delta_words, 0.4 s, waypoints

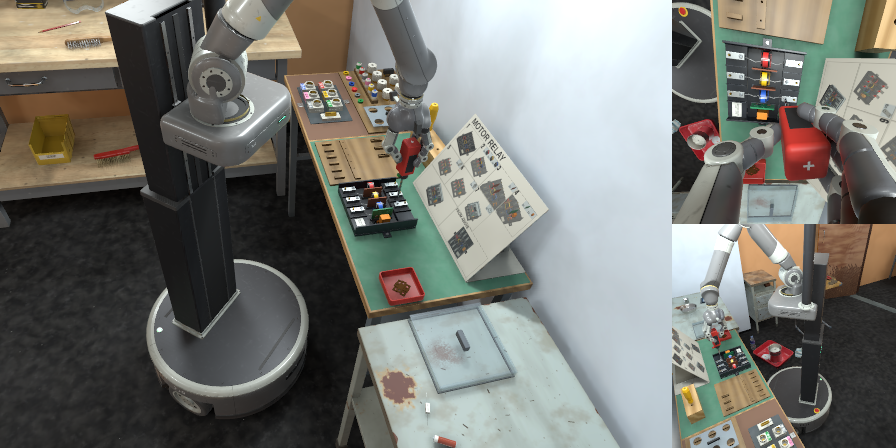R 261 849 1101, 8 100 4, 94 -9 32, 36, tips 0 -13 178, 30 25 182, 0 45 182, -30 30 182. Base. Camera 1081, 6 72 69, 100 -9 0

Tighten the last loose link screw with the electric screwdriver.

R right 2 down 2 tipaway 0 close 15t500520491i500496499m500469494r500500500 B500500500
